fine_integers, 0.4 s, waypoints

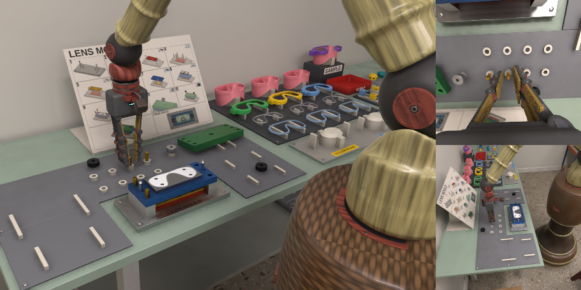R 657 -202 45, 0 0 -100, 52 86 0, 23. Base. Camera 108 604 573, 32 -83 -46, -93 -38 4
65685,-20189,4483,8406,30241,19,2343,0,0,0

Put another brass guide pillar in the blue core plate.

65665,-20187,4497,8346,30343,-69,36,44,-20,0
